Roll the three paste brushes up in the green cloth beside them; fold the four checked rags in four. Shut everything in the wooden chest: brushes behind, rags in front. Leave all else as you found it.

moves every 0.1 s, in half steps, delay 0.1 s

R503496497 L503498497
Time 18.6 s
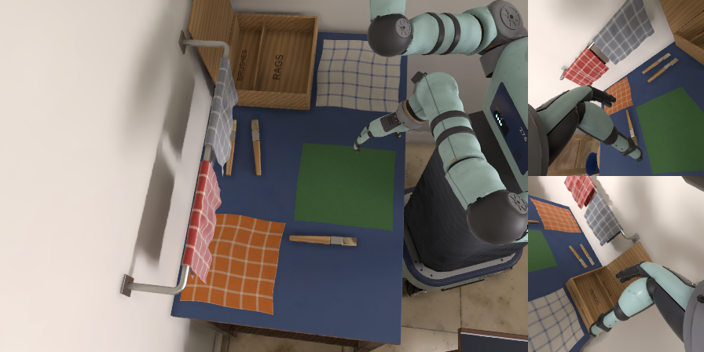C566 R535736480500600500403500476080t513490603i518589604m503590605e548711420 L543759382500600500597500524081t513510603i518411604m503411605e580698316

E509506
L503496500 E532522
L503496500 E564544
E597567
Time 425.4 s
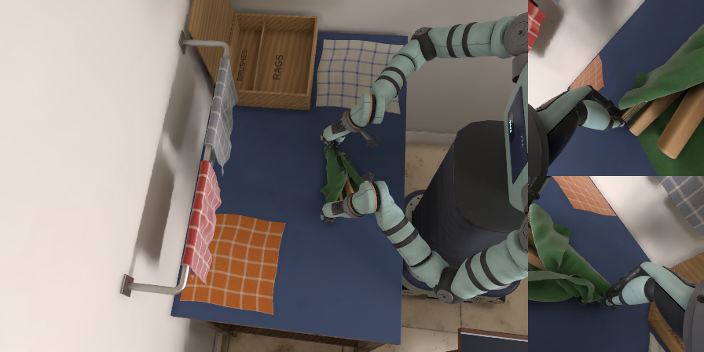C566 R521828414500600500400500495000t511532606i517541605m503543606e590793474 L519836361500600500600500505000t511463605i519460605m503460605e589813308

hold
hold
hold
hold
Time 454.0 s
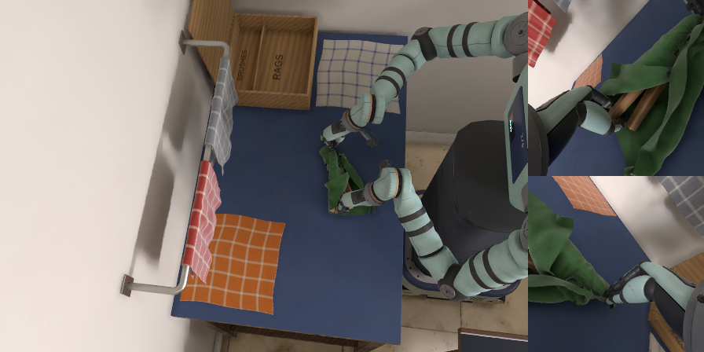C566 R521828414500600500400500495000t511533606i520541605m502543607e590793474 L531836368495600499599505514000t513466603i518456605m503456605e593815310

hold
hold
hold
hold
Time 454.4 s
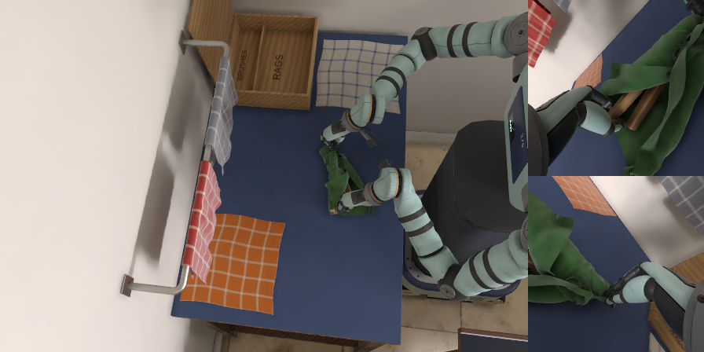C566 R521828414500600500400500495000t511533606i520541605m502543607e590793474 L531836368495600499599505514000t513466603i518456605m503456605e593815310

hold
hold
hold
hold
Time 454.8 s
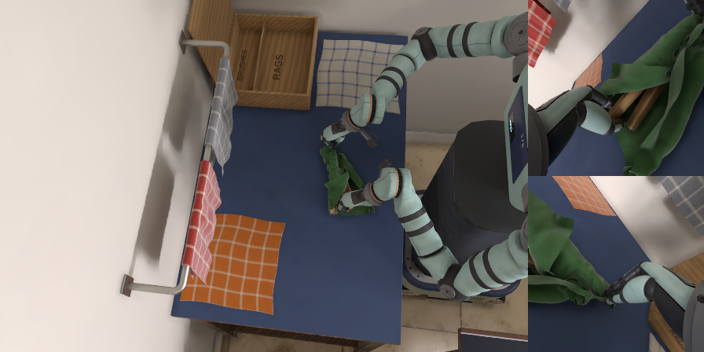C566 R521828414500600500400500495000t511533606i520541605m502543607e590793474 L531836368495600499599505514000t513466603i518456605m503456605e593815310

hold
hold
hold
hold
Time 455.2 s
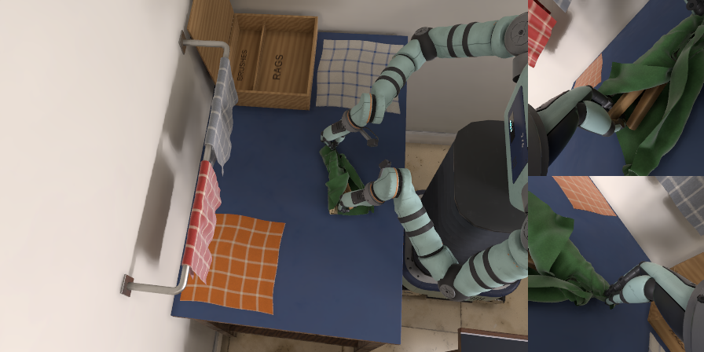C566 R521828414500600500400500495000t511533606i519541605m502543607e590793474 L531836368495600499599505514000t512466603i518456605m503456605e593815310

hold
hold
hold
hold
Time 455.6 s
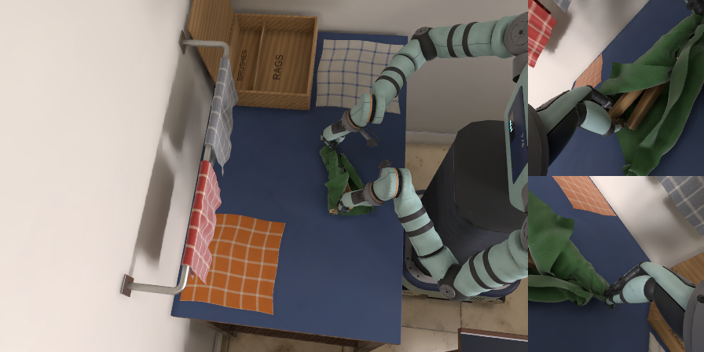C566 R521828414500600500400500495000t511533606i519541605m502543607e590793474 L531836368495600499599505514000t512466603i518456605m503456605e593815310

hold
hold
hold
hold
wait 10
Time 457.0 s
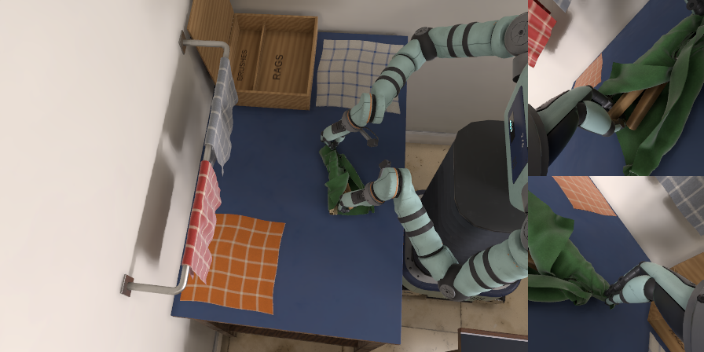C566 R521828414500600500400500495000t511533606i519541605m502543607e590793474 L531836368495600499599505514000t512466603i518456605m503456605e593815310

hold
hold
hold
hold
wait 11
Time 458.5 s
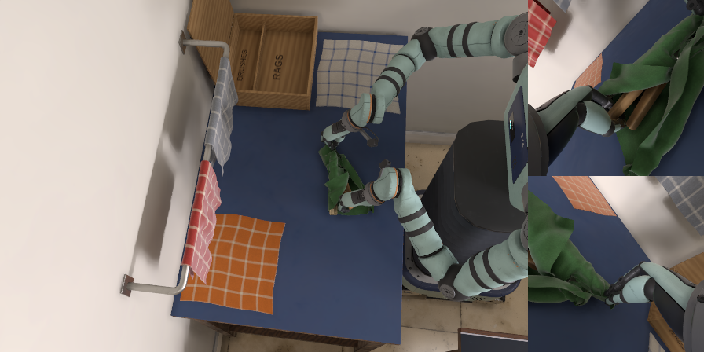C566 R521828414500600500400500495000t511533606i520541605m502543607e590793474 L531836368495600499599505514000t512466603i518456605m503456605e593815310

hold
hold
hold
hold
hold
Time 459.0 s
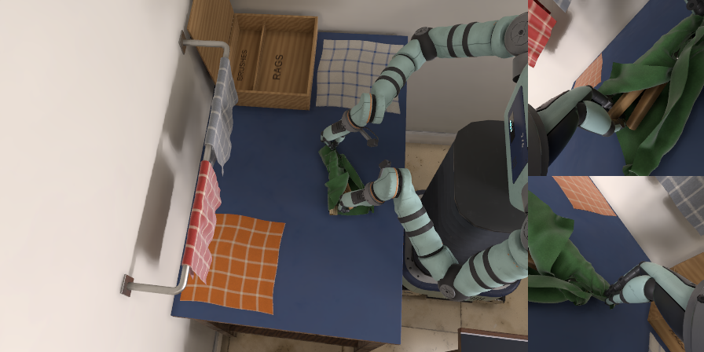C566 R521828414500600500400500495000t511533606i520541605m502543607e590793474 L531836368495600499599505514000t512466603i518456605m503456605e593815310

hold
hold
hold
hold
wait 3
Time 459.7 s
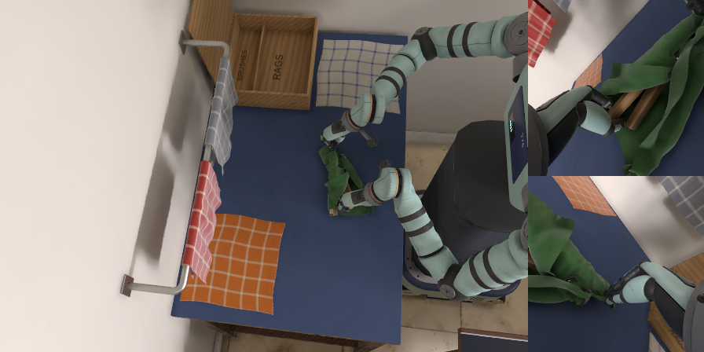C566 R521828414500600500400500495000t511533606i520541605m502543607e590793474 L531836368495600499599505514000t512466603i518456605m503456605e593815310

hold
hold
hold
hold
hold
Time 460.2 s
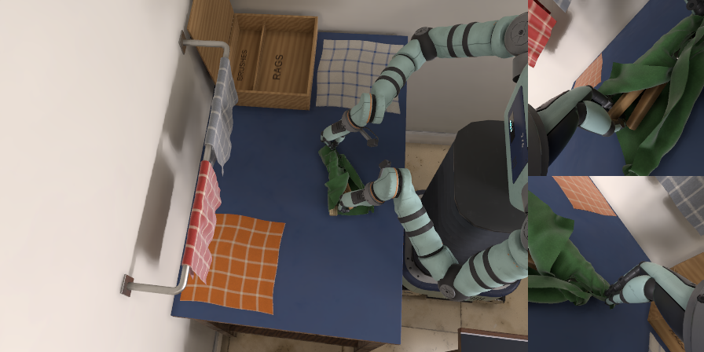C566 R521828414500600500400500495000t511533606i520541605m502543607e590793474 L531836368495600499599505514000t512466603i518456605m503456605e593815310

L502496498t501497499
L501496496
L503498492
L504498487
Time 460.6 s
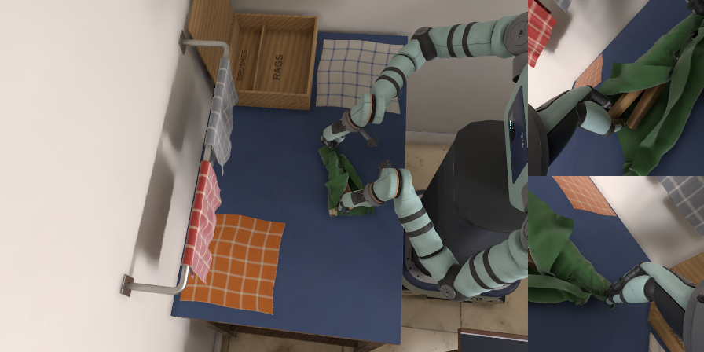C566 R521828414500600500400500495000t511533606i520541605m502543607e590793474 L531836367495600499599505514000t513466603i518456605m503456605e593815309

L504496485
L504496485
L504496485i499503499
L504496485
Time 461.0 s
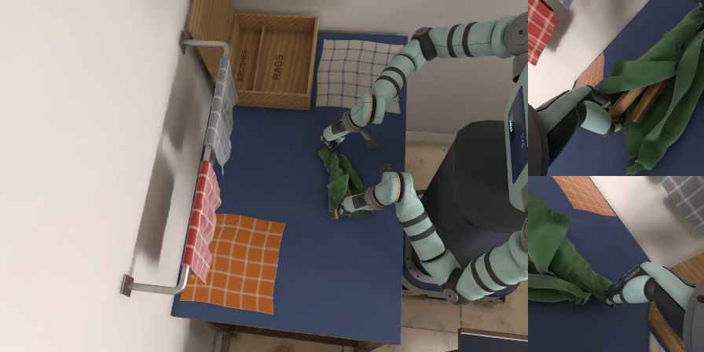C566 R521828414500600500400500495000t511533606i520541605m502543607e590793474 L532835364495600499599505514000t513465603i518457605m503456605e595815306

L504496485t500497499m500501499
L504496487t501495499i500504499
L504496487t500500502i500503501m500504501e498496484
L504496485m500503501
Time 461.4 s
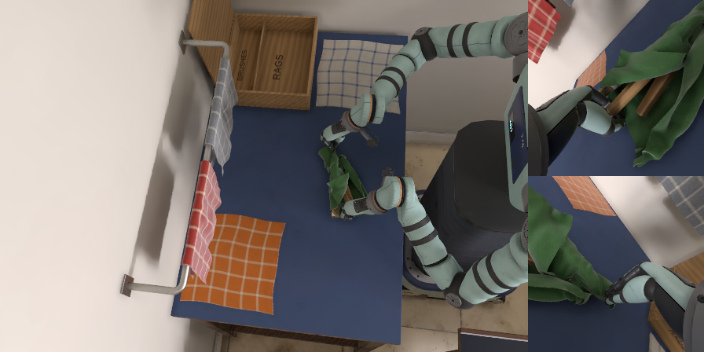C566 R521828414500600500400500495000t511533606i520541605m502543607e590793474 L532835361495600499599505514000t512465604i518457605m503458605e595814304

L504496487t500498501i500504500m500504501
L505498489t500494500i500504499m500503500
Lt500493499i500505498
Lt501493498m500503499
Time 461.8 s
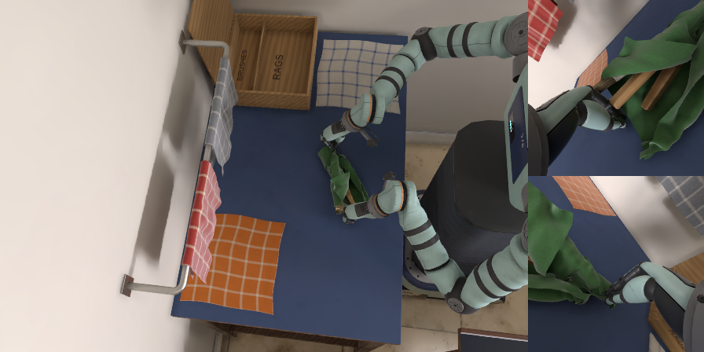C566 R521828414500600500400500495000t511533606i520541605m502543607e590793474 L533835359495600499599505514000t512466606i518459605m503460606e596814301

Lt502486495i499508497m501505497
Lt501495499i500499500m500500499
Lt501498499i500498501m500498499
Li500498501
hold
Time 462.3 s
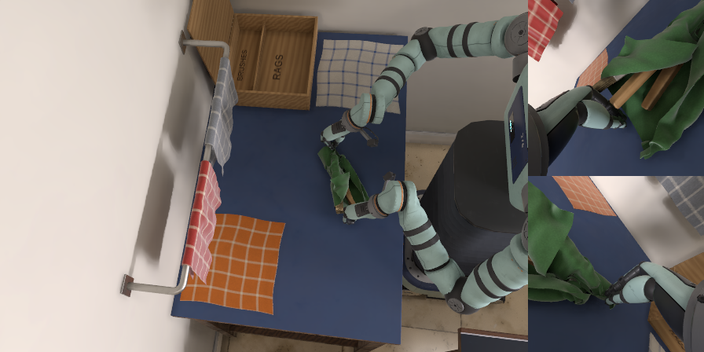C566 R521828414500600500400500495000t511533606i520541605m502543607e590793474 L533835359495600499599505514000t512466606i518459605m503459606e596814302

hold
Lt501497499i499502499
Lt501496499
Li499503499
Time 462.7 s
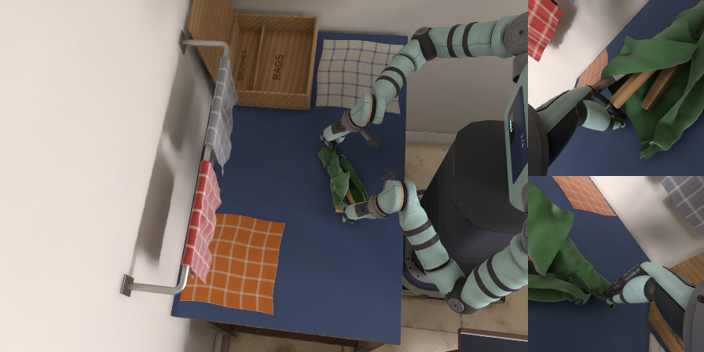C566 R521828414500600500400500495000t511533606i520541605m502543607e590793474 L533835359495600499599505514000t512465605i518457606m503458605e596814302

Lt501495498
Lt501496499i500503499
hold
hold
hold
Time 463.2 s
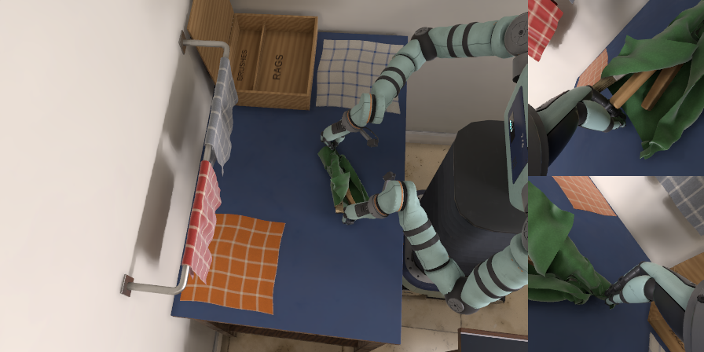C566 R521828414500600500400500495000t511533606i520541605m502543607e590793474 L533835359495600499599505514000t512464605i518457606m503458605e596814302

Lt501497499
Li500502500
hold
hold
Lt501498499
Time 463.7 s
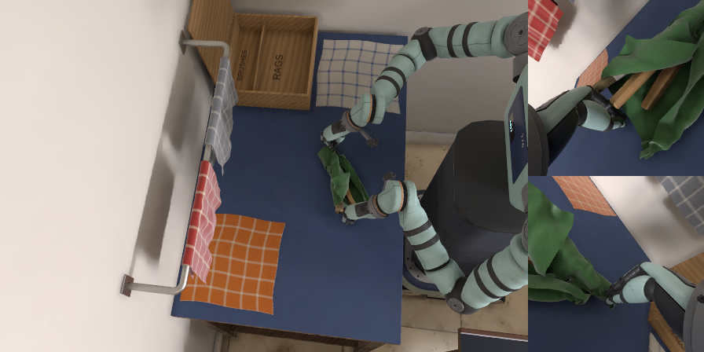C566 R521828414500600500400500495000t511533606i520541605m502543607e590793474 L533835359495600499599505514000t512465605i518458605m503458605e596814302

hold
hold
Lt501496499
hold
hold
hold
Lt501497499
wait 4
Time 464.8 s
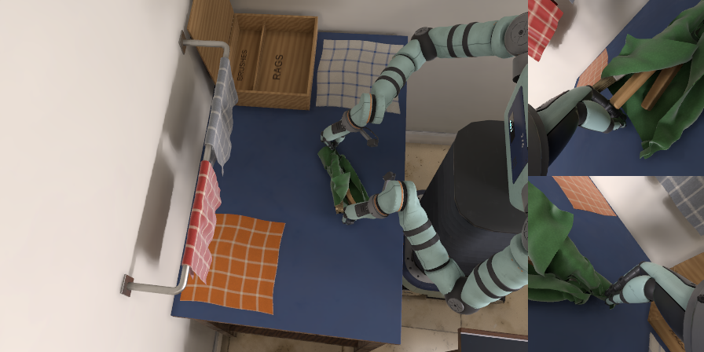C566 R521828414500600500400500495000t511533606i520541605m502543607e590793474 L533835359495600499599505514000t512465605i518458605m503458605e596814302

hold
hold
hold
hold
Lt500497499
